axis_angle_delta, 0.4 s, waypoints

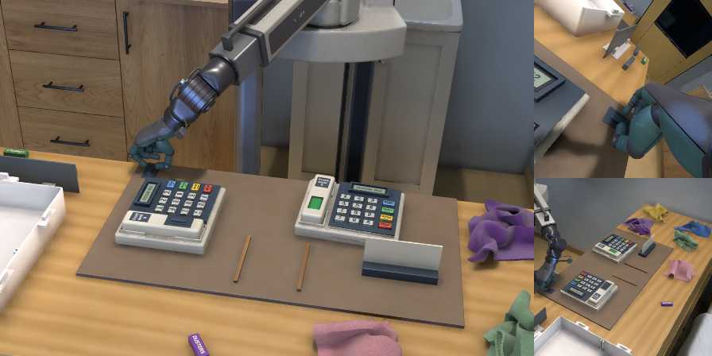R 424 -467 19, 0 0 -100, -30 -96 0, 4, tips 17 31 104, 18 64 105, 6 36 87, -9 32 78, -19 32 70. Base. Camera 2026 -414 1025, -83 12 -54, 12 99 3

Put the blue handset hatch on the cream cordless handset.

position: 0.0 0.0 -1.0; rotation: -0.32 -0.54 0.78 0.7; gripper: 0.4; thumb: 0.0 -0.1 0.0; index: 0.0 0.0 0.0; middle: 0.0 0.0 0.0; ring: 0.0 0.0 0.0; little: 0.0 0.0 0.1
base: 0.0 0.1 0.0
